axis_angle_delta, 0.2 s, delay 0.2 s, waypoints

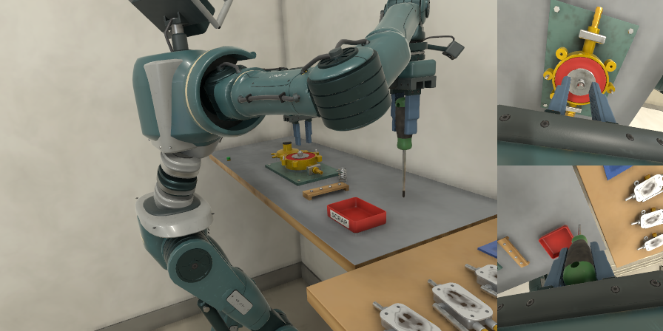R 319 -417 229, -2 -1 -100, -32 -95 2, 32. L 418 59 111, 1 -1 -100, -100 9 -1, 30. Base. Camera -234 -866 380, 41 87 -29, 88 -46 -11

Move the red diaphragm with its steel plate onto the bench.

right position: 0.0 -0.1 0.0; gripper: 0.0
left position: -0.4 2.1 -1.4; rotation: 0.08 0.82 -0.57 0.7
base: 0.0 0.0 0.0
